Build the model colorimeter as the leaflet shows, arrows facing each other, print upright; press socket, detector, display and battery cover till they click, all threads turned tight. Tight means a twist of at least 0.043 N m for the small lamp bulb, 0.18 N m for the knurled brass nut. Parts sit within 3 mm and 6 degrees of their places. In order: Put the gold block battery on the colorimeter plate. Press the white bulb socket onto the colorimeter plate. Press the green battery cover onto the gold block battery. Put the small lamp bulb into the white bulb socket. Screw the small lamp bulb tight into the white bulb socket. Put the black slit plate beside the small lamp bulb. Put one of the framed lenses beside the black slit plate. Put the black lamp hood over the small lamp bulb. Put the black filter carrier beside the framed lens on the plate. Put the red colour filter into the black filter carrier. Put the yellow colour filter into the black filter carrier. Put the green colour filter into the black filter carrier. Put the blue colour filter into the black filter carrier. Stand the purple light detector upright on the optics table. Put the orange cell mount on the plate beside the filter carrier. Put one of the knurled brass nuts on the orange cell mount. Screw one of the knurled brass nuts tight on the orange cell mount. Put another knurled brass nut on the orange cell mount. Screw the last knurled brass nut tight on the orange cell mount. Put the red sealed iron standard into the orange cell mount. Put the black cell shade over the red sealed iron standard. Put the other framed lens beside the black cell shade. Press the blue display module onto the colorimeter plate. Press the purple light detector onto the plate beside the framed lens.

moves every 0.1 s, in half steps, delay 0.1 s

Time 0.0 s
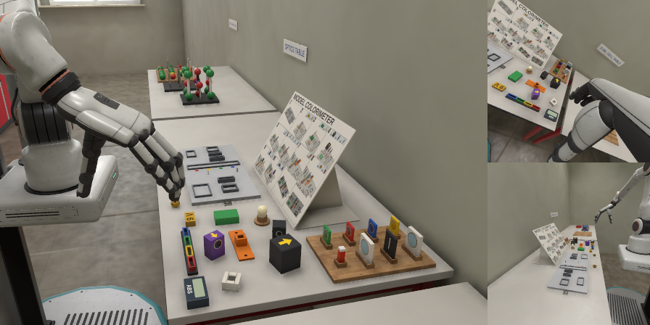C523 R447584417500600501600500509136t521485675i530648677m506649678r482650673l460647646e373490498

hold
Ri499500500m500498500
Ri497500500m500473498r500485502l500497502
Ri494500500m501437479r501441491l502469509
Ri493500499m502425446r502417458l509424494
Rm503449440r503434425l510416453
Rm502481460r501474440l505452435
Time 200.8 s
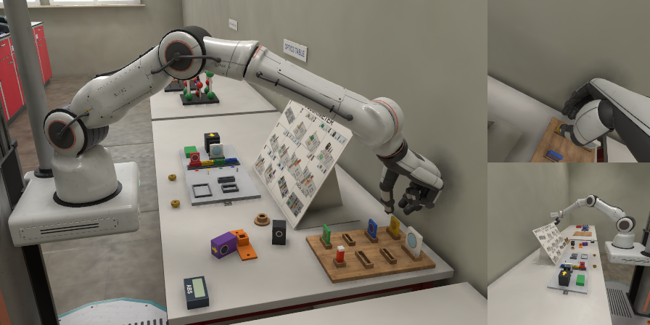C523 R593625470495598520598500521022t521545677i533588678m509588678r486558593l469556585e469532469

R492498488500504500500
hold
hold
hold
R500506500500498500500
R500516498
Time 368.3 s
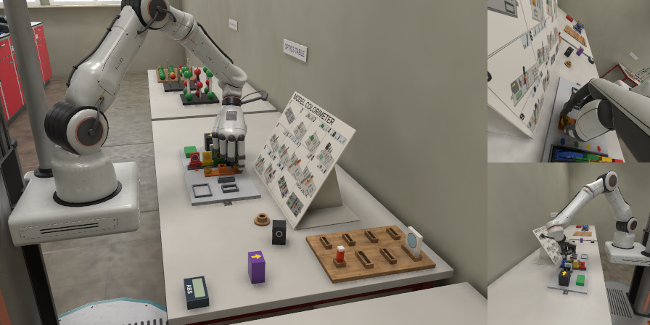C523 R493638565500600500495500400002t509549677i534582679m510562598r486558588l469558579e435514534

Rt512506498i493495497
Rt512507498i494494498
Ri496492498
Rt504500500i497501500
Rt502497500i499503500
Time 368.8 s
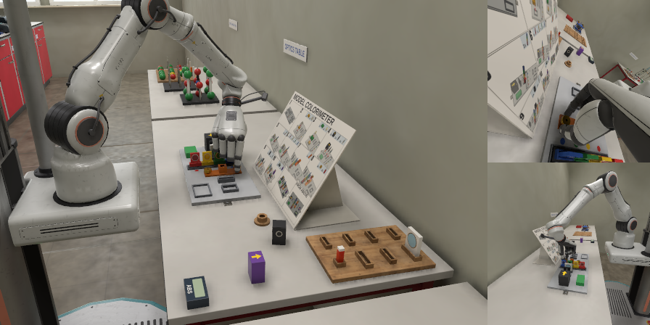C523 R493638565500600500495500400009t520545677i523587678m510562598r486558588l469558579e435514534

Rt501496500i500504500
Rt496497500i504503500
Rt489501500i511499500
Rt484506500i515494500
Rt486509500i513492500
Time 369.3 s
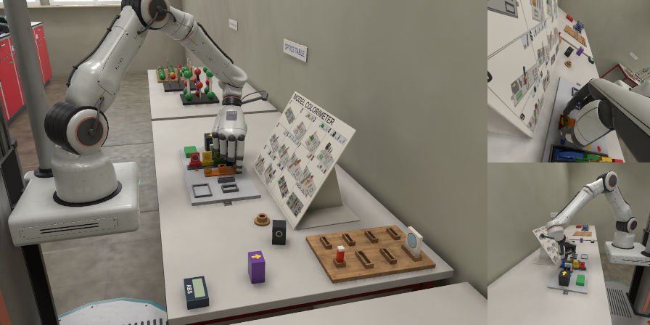C523 R493638565500600500495500400013t513542677i531589679m510562598r486558588l469558579e435514534

Rt494509499i506492499
Rt502509499i499492498
Rt507509499i495491498
Rt508506500i495494499
hold
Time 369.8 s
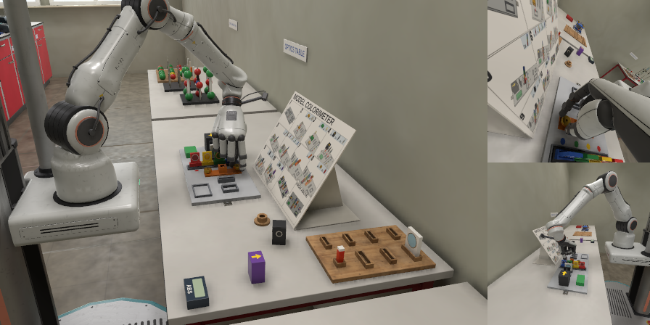C523 R493638565500600500495500400000t505552677i538578678m510562598r486558588l469558579e435514534

Rt508504499i496496498
Rt509504499i495496498
Rt511504499i494497498
Rt511504498i493496497
Rt512506498i493495497
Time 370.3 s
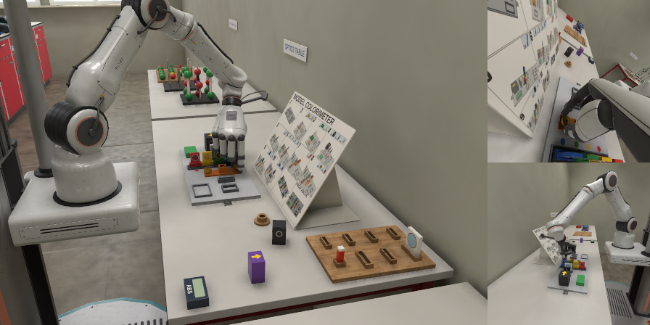C523 R493638565500600500495500400004t510548677i532583678m510562598r486558588l469558579e435514534

Rt512507498i494494498
Rt510508498i495493498
Rt506500500i497500500
Rt503498500i499502500
Rt501496499i500504499
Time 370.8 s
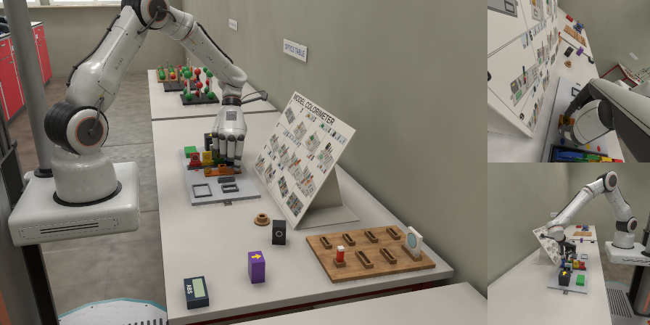C523 R493638565500600500495500400011t521543677i522588679m510562598r486558588l469558579e435514534

Rt498497499i502503499
Rt492500500i508501500
Rt486504500i514496500
Rt484508500i514492500
Rt490509500i509492500
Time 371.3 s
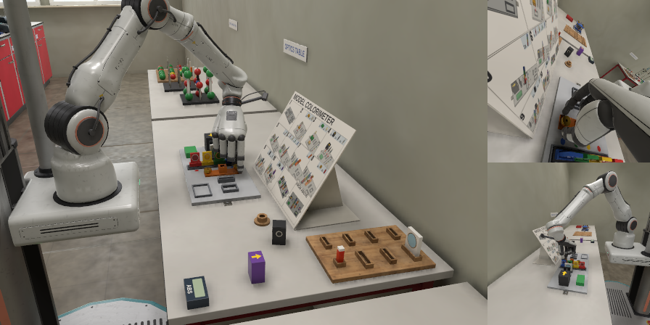C523 R493638565500600500495500400011t509543677i535588678m510562598r486558588l469558579e435514534

Rt498509500i501492500
Rt505509499i496491498
Rt508509499i495491498
Rt508505500i496495499
Rt508504500
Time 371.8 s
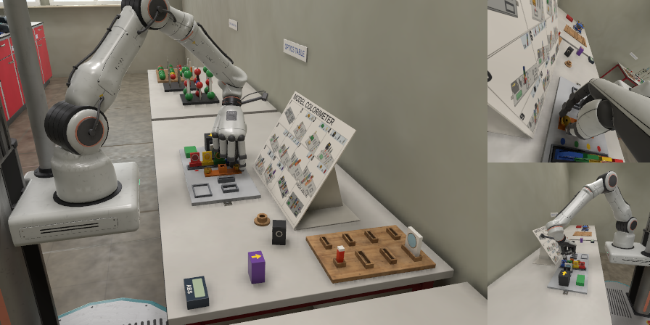C523 R493638565500600500495500400000t505553677i537578678m510562598r486558588l469558579e435514534

Rt509504499i495496498
Rt510504498i494496497
Rt511504498i493496497
Rt512505498i493496497
Rt512506498i494494497
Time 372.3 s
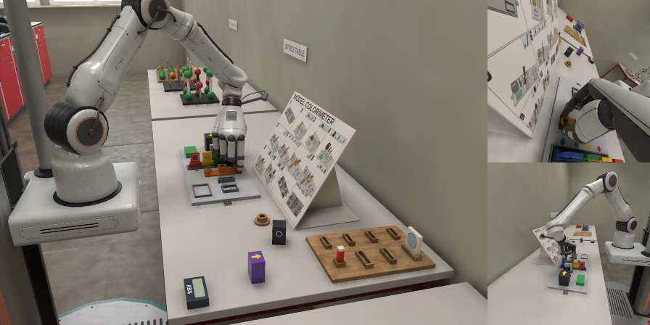C523 R493638565500600500495500400005t511547677i530584678m510562598r486558588l469558579e435514534

Rt511508498i495493498
Rt509509498i497492498
Rt504499500i498501500
Rt502496500i499504500
Ri501504500
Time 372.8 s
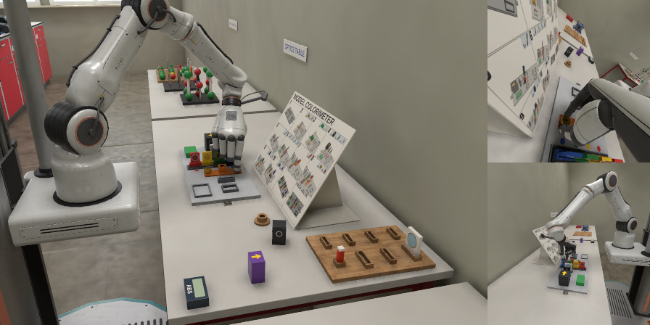C523 R493638565500600500495500400011t520543677i522588679m510562598r486558588l469558579e435514534

Rt495498500i506502500
Rt488502500i512498500
Rt484507500i515493500
Rt487509500i512492500
Rt495509499i504492499
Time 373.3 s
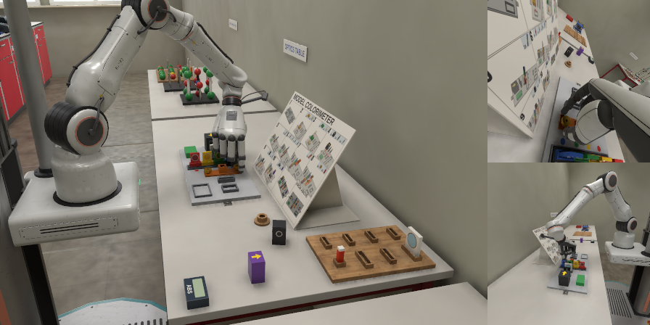C523 R493638565500600500495500400008t506545677i538586679m510562598r486558588l469558579e435514534

Rt503509499i497492498
Rt507509499i494491498
Rt508506500i496494499
Rt508505500i497495499
Rt509504499i496496498
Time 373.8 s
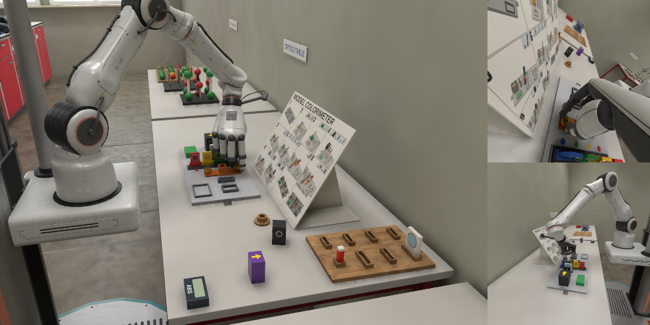C523 R493638565500600500495500400000t505552677i537579678m510562598r486558588l469558579e435514534

Rt510504499i495496498
Rt511504498i494496497
Rt511505498i493496497
Rt512506498i493495497
Rt511507498i494494498
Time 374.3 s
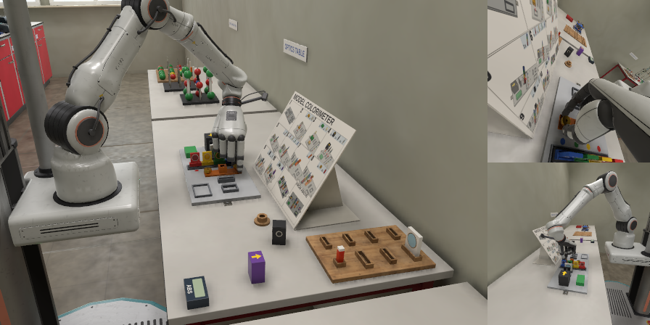C523 R493638565500600500495500400006t513546677i529584678m510562598r486558588l469558579e435514534

Rt510508498i496493498
Rt505500500i497501500
Rt503497500i499503500
Rt501496500i499504500
Rt497497500i503503500
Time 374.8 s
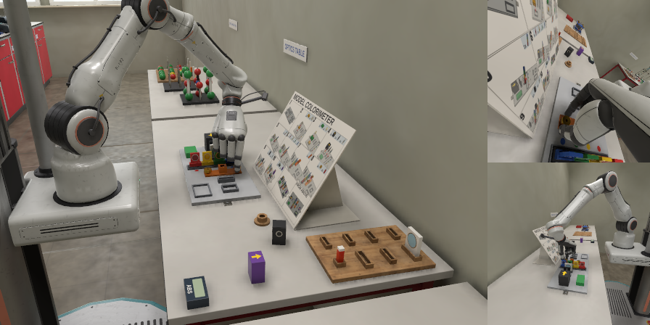C523 R493638565500600500495500400011t521543677i522588678m510562598r486558588l469558579e435514534

Rt490500500i509500500
Rt485505500i515495500
Rt485509500i514492500
Rt492509499i508492499
Rt500509499i500492499
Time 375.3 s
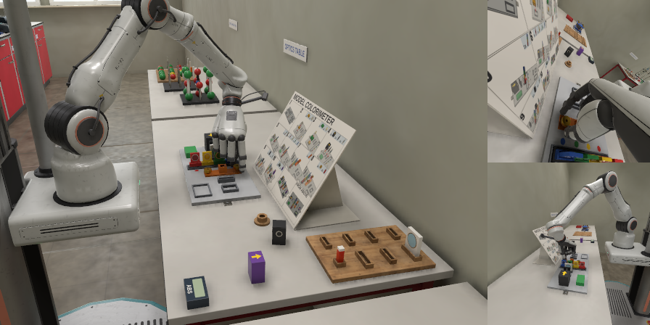C523 R493638565500600500495500400005t504547677i540584679m510562598r486558588l469558579e435514534

Rt506509499i495491498
Rt507509499i494492498
Rt508505500i496495499
Rt509505499i496495498
Rt510504499i496496498
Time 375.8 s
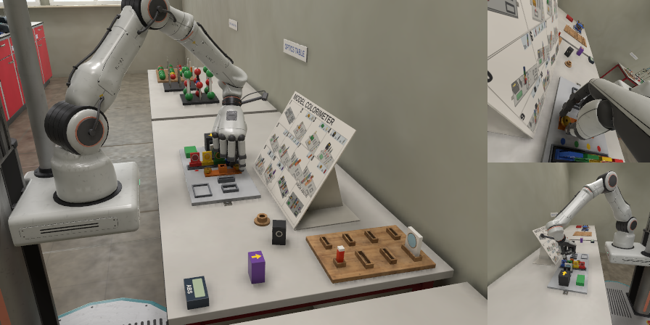C523 R493638565500600500495500400000t505551677i537580679m510562598r486558588l469558579e435514534

Rt510504498i494496497
Rt511505498i493496497
Rt511506498i493495497
Rt511507498i494494498
Rt510508498i495493498
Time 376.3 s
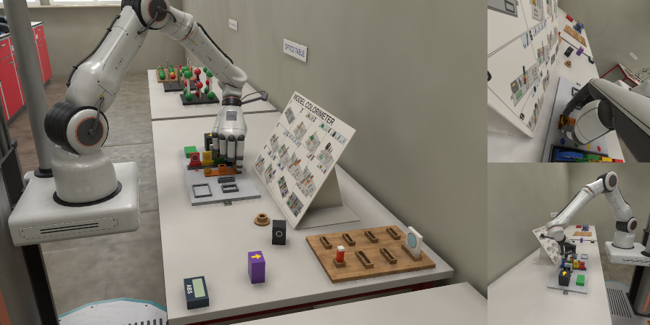C523 R493638565500600500495500400007t515546677i527585678m510562598r486558588l469558579e435514534

hold
Rt503498500i498502500
Rt501495500i499505500
Rt499496500i501504500
Rt493498500i507502500
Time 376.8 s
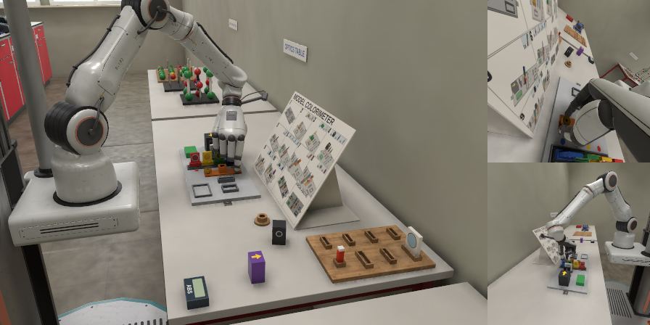C523 R493638565500600500495500400014t521541677i522590678m510562598r486558588l469558579e435514534

Rt487503500i513497500
Rt484508500i515493500
Rt489509500i510492500
Rt497509499i503492499
Rt505509499i497491498
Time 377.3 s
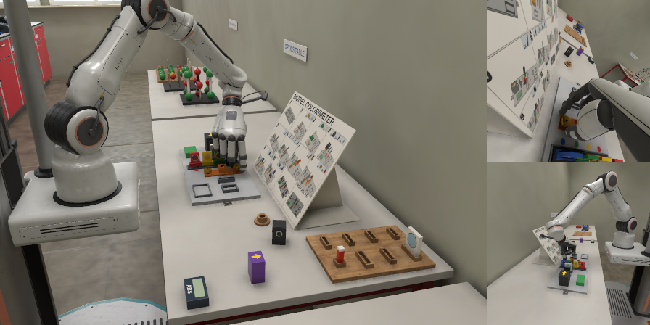C523 R493638565500600500495500400001t503550677i540582678m510562598r486558588l469558579e435514534

Rt508509499i495491498
Rt508505500i496494499
Rt508505500i496495499
Rt508504499i495496498
Rt510504499i494496497
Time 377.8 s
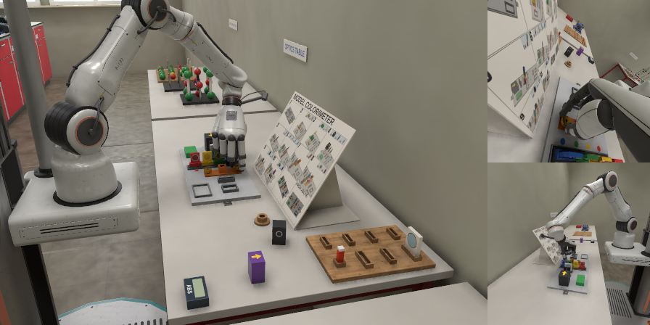C523 R493638565500600500495500400000t506551677i536580679m510562598r486558588l469558579e435514534

Rt512504498i494496497
Rt512505498i493495497
Rt512507498i493494498
Rt510508498i494493498
Rt509509498
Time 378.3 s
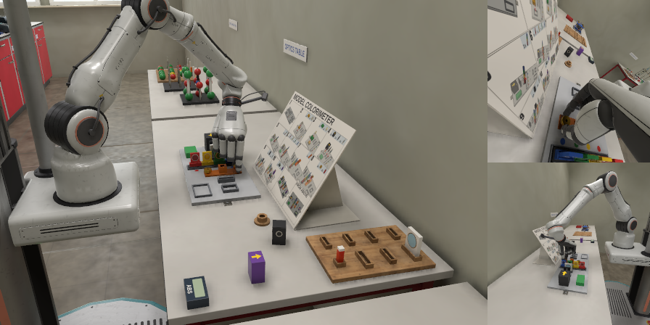C523 R493638565500600500495500400008t518545677i524586679m510562598r486558588l469558579e435514534

Rt504499500i498501500
Rt502496499i499504499
Rt501496499i500505499
Rt496497500i504503500
Rt489501500i511499500
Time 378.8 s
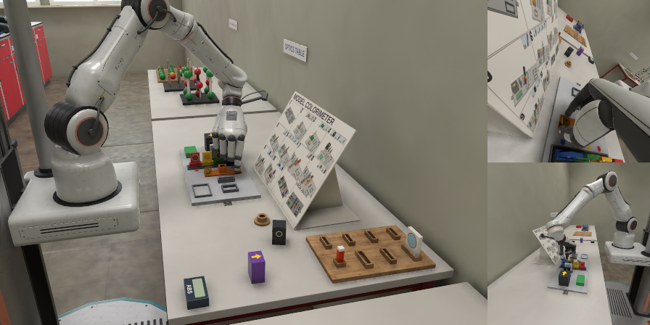C523 R493638565500600500495500400014t521541676i523590678m510562598r486558588l469558579e435514534

Rt484506500i515494500
Rt486509500i513491500
Rt494509500i506492500
Rt502509500i499492499
Rt507509499i495491498
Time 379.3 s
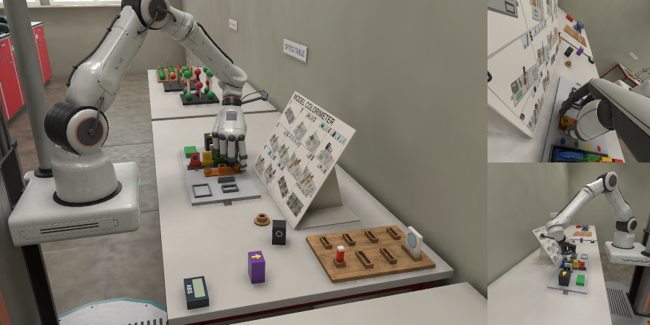C523 R493638565500600500495500400000t503550677i540581678m510562598r486558588l469558579e435514534

Rt508506500i495493499
Ri496495499
Rt508504499i496496498
Rt509504499i495496497
Rt511504498i494496497
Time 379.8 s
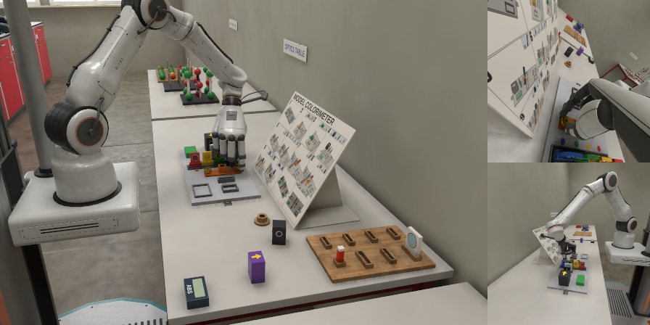C523 R493638565500600500495500400000t507550677i536580678m510562598r486558588l469558579e435514534

Rt512504498i493496497
Rt512506498i493495498
Rt512507498i494494498
Rt510509498i495493498
Rt504500500i496500500
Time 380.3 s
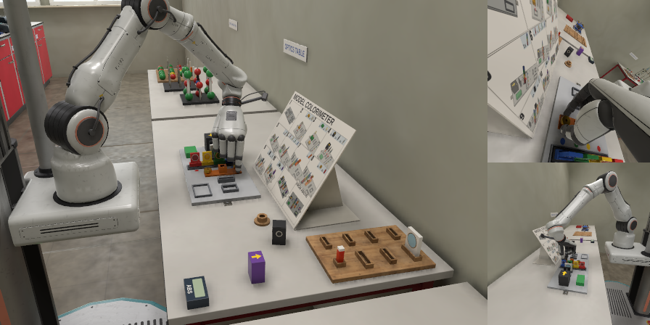C523 R493638565500600500495500400008t519545677i524586678m510562598r486558588l469558579e435514534

Rt502498500i498502500
Rt501496500i500504500
Rt499497499i503503499
Rt492499500i508501500
Rt485504500i513497500
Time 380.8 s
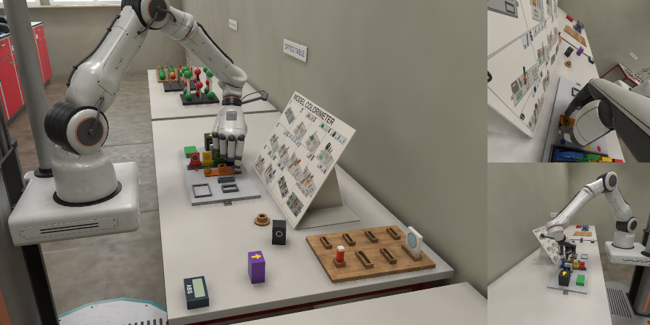C523 R493638565500600500495500400014t518541677i526590678m510562598r486558588l469558579e435514534

Rt484508500i514493500
Rt490509500i509492500
Rt499509499i502492499
Rt506509499i497491498
Rt508509499i495491498
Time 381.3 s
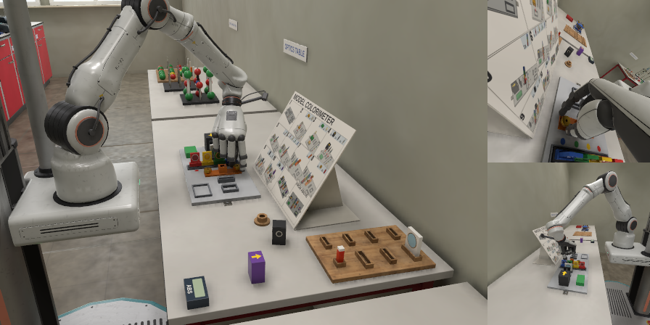C523 R493638565500600500495500400000t504552677i539580678m510562598r486558588l469558579e435514534

Rt508505500i496495499
Rt508504500i496496499
Rt509504499i495496498
Rt510504499i494496498
Rt512504498i494496497
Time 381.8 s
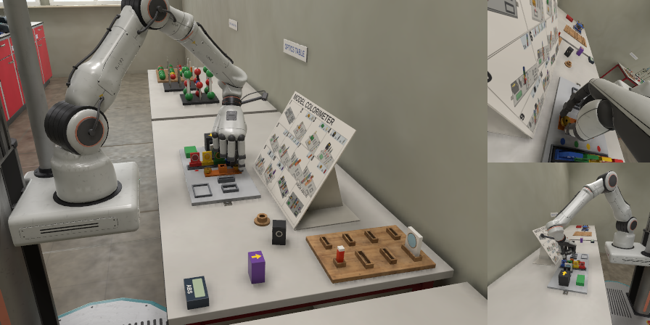C523 R493638565500600500495500400001t507550677i534581679m510562598r486558588l469558579e435514534

Rt512505498i493495497
Rt512506498i493494497
Rt511508498i494493498
Rt509509498
Rt503499500i498501500
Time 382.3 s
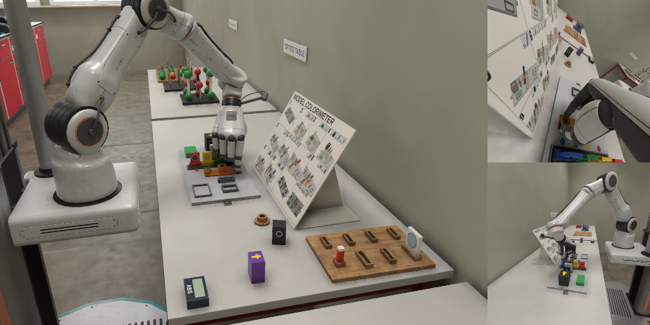C523 R493638565500600500495500400008t519545677i523586679m510562598r486558588l469558579e435514534

Rt501496500i500504500
Rt500496499i501504499
Rt495498500i506502500
Rt488502500i512498500
Rt484507500i515494500
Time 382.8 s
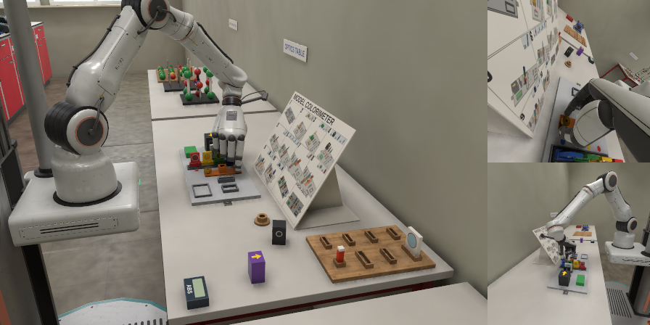C523 R493638565500600500495500400014t517541677i527590678m510562598r486558588l469558579e435514534

Rt487509500i512492500
Rt495509499i504492499
Rt503509499i497491498
Rt507509499i494491498
Rt508505500i496494499
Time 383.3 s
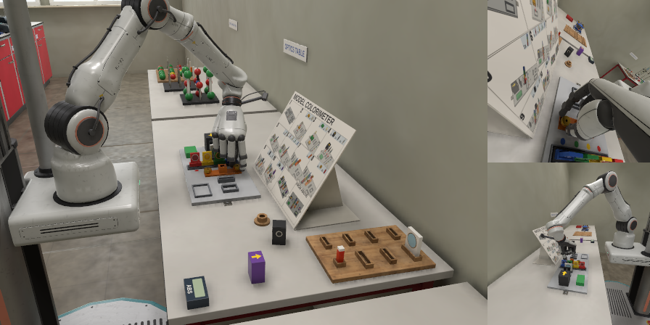C523 R493638565500600500495500400000t505552676i538579678m510562598r486558588l469558579e435514534

Rt508505500i497495499
Rt509504500i496496498
Rt510504499i495497498
Rt511504499i493497498
Rt512504498i493496497
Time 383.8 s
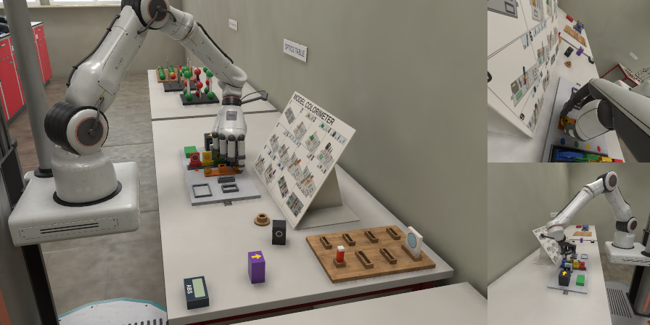C523 R493638565500600500495500400002t508549677i534582678m510562598r486558588l469558579e435514534

Rt512505498i493495497
Rt512507498i494493498
Rt510509498i496492498
Rt504500500i497500500
Rt502497499i499503499
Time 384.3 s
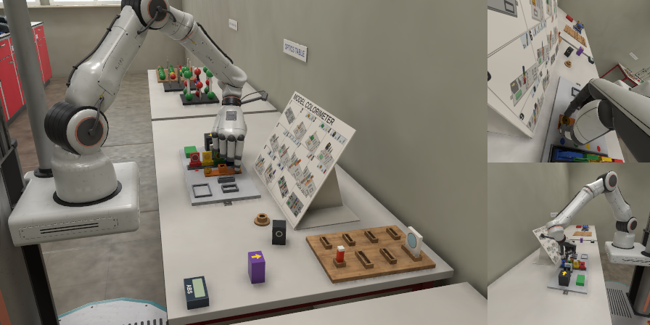C523 R493638565500600500495500400008t520545677i523586679m510562598r486558588l469558579e435514534

Rt501496499i500504499
Rt497497500i503503500
Rt490500500i509500500
Rt485505500i515495500
Rt485509500i514492500
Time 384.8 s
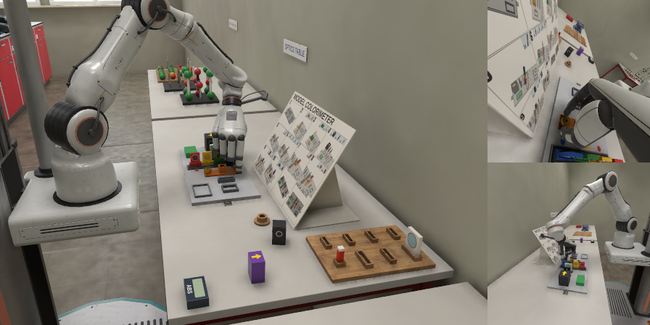C523 R493638565500600500495500400012t511542677i533588678m510562598r486558588l469558579e435514534

Rt492509500i508492500
Rt501509500i500492499
Rt506509499i495491498
Rt507508499i494492498
Rt507505500i496495499
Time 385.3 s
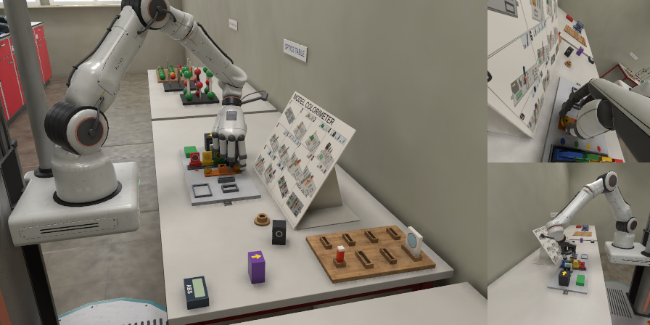C523 R493638565500600500495500400000t505553677i537579678m510562598r486558588l469558579e435514534

Rt507504500
Ri498495498
Rt507505499i497495498
Rt508505499
Ri497495498
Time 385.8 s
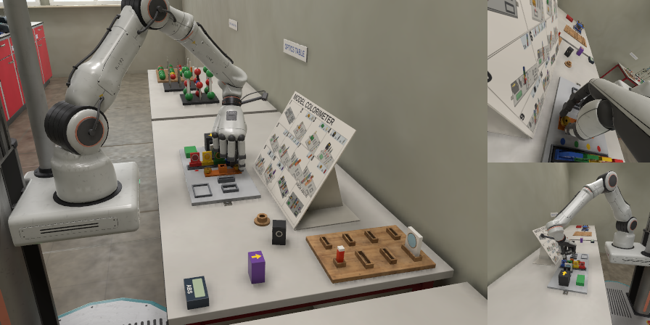C523 R493638565500600500495500400000t507550677i535580678m510562598r486558588l469558579e435514534

Rt508505499i497495498
Ri497495498
hold
Rt503506499i499495498
Rt500501500i502500499
